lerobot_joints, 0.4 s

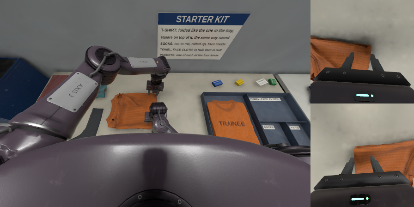R joints -6 5 -49 108 43 -96 7, 313 19 64, -1 15 -99, 0 99 15, 50. L joints 84 -9 -126 51 -65 12 -25, 531 15 64, 0 15 -99, 0 -99 -15, 50. Torso joints 848. Base. Head 0 63. Camera 118 0 719, 45 0 -89, 0 -100 0
{"right_j1.pos": -6.4, "right_j2.pos": 4.6, "right_j3.pos": -49.0, "right_j4.pos": 108.4, "right_j5.pos": 42.6, "right_j6.pos": -95.8, "right_j7.pos": 6.7, "right_grip.pos": 45, "left_j1.pos": 83.8, "left_j2.pos": -8.8, "left_j3.pos": -126.4, "left_j4.pos": 51.2, "left_j5.pos": -65.3, "left_j6.pos": 12.5, "left_j7.pos": -25.1, "left_grip.pos": 46, "t1.pos": 848.5, "forward.pos": 0.0, "left.pos": 0.0, "turn_left.pos": 0.0, "pan.pos": -0.1, "tilt.pos": 63.0}

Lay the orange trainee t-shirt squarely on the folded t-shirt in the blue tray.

{"right_j1.pos": -5.5, "right_j2.pos": 5.3, "right_j3.pos": -49.9, "right_j4.pos": 109.5, "right_j5.pos": 42.8, "right_j6.pos": -97.1, "right_j7.pos": 7.6, "right_grip.pos": 45, "left_j1.pos": 85.0, "left_j2.pos": -8.2, "left_j3.pos": -126.0, "left_j4.pos": 52.8, "left_j5.pos": -65.7, "left_j6.pos": 12.6, "left_j7.pos": -24.6, "left_grip.pos": 46, "t1.pos": 829.1, "forward.pos": 0.1, "left.pos": 0.0, "turn_left.pos": 0.0, "pan.pos": 0.0, "tilt.pos": 63.0}
